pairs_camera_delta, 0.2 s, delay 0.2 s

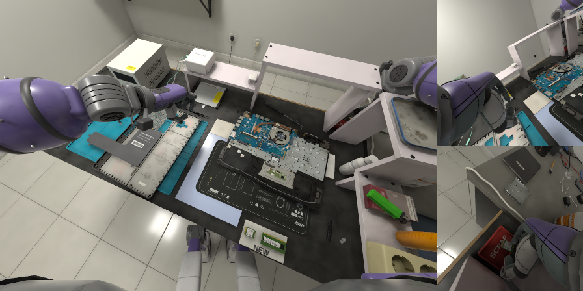R 502 -83 569, -47 35 81, 84 48 27, 18, tips 17 24 106, 17 70 108, 6 44 74, -10 40 66. L -93 -100 464, 28 34 90, -55 82 -15, 5, tips 17 -32 106, 18 -62 107, 7 -43 74, -10 -40 66. Base. Head 0 63. Camera 502, 0 -45 -89

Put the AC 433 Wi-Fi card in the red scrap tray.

R: grip=-18 thumb thumb_x=-2 thumb_y=+31 thumb_z=+0 index index_x=+0 index_y=+1 index_z=+0 middle middle_x=+0 middle_y=+0 middle_z=+0 ring ring_x=+0 ring_y=+0 ring_z=+0 | L: grip=-1 thumb thumb_x=+0 thumb_y=-1 thumb_z=-1 index index_x=+0 index_y=+0 index_z=+0 middle middle_x=+0 middle_y=+0 middle_z=+0 ring ring_x=+0 ring_y=+0 ring_z=+1 | base forward=+0 left=+0 turn_left=+0.0 | head pan=+0.0 tilt=-0.1
